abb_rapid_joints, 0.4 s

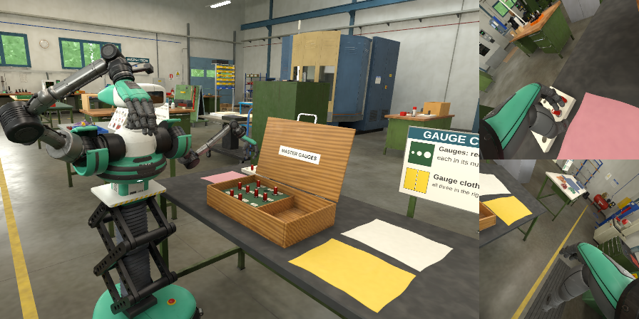R joints 144 52 -88 96 -84 98 -135, 469 -210 441, 0 0 -100, 100 0 0, 96, tips 15 -12 123, 21 106 124, 4 106 125, -13 107 122, -28 104 102. L joints 148 144 -86 108 57 -94 -1, 135 698 142, 1 -1 -100, -67 -75 1, 26, tips 15 -26 124, 24 -67 126, 6 -67 125, -10 -41 66, -21 -40 59. Torso joints 225. Base. Camera 1242 -667 573, -64 73 -25, 75 66 3
T_ROB_R: MoveAbsJ [143.5,52.0,-87.7,96.4,-84.0,98.1,-135.1], vmax, fine, tool0;
T_ROB_R: g_MoveTo 96.0;
T_ROB_R: Set_thumb [14.9,-12.0,123.1];
T_ROB_R: Set_index [21.1,105.6,124.2];
T_ROB_R: Set_middle [3.9,106.3,125.3];
T_ROB_R: Set_ring [-12.6,106.7,121.6];
T_ROB_R: Set_little [-28.2,104.4,102.2];
T_ROB_L: MoveAbsJ [147.8,144.1,-86.3,108.0,57.2,-94.2,-1.5], vmax, fine, tool0;
T_ROB_L: g_MoveTo 26.0;
T_ROB_L: Set_thumb [15.2,-26.0,124.3];
T_ROB_L: Set_index [24.0,-66.9,125.6];
T_ROB_L: Set_middle [6.1,-67.1,125.4];
T_ROB_L: Set_ring [-9.6,-40.8,66.2];
T_ROB_L: Set_little [-21.1,-39.6,59.1];
Set_torso [224.7];
Set_base [0.0,0.0,0.0];

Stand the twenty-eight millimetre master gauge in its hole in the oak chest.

T_ROB_R: MoveAbsJ [143.5,52.0,-87.7,96.3,-84.0,98.1,-135.2], vmax, fine, tool0;
T_ROB_L: MoveAbsJ [149.3,138.8,-92.1,91.7,47.8,-83.1,1.8], vmax, fine, tool0;
T_ROB_L: g_MoveTo 26.4;
T_ROB_L: Set_thumb [15.4,-26.1,124.3];
T_ROB_L: Set_middle [6.1,-67.0,125.3];
T_ROB_L: Set_ring [-9.6,-40.8,66.3];
T_ROB_L: Set_little [-20.9,-39.6,59.1];
Set_base [-0.1,0.0,0.0];
